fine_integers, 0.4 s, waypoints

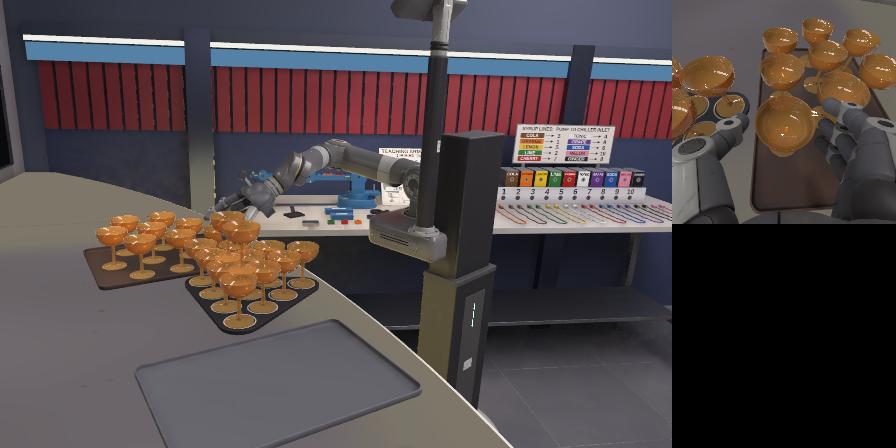R 328 593 110, 24 78 -57, 96 -30 -1, 96, tips 0 -60 176, 30 58 178, 0 59 178, -30 58 178. Base. Camera -957 1402 575, 68 -67 -29, -69 -72 3
32828,59300,10983,-19203,-14104,-9930,9582,0,-6032,17617,3034,5844,17788,0,5880,17844,-3034,5816,17777,0,0,0

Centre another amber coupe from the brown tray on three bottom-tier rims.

32988,59650,10565,-19187,-14084,-9962,9637,0,-6072,17615,3034,5875,17788,0,5848,17844,-3034,5849,17777,-3,0,3
